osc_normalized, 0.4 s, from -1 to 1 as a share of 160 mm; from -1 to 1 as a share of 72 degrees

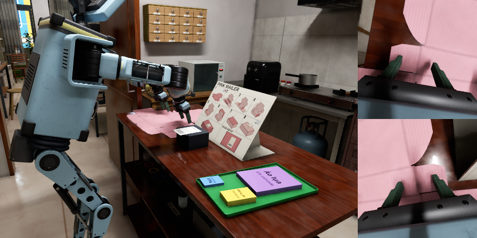R 612 -93 33, 39 3 -92, -8 -99 -7, 70. L 633 158 35, 37 -8 -92, -12 -99 4, 70. Base. Camera -235 -1184 481, 56 77 -31, 81 -58 2

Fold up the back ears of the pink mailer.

[-0.005, -0.001, -0.121, 0.000, 0.000, 0.000, -0.27, -0.006, -0.008, -0.115, 0.000, 0.000, 0.000, -0.27, 0.000, 0.000, 0.000]
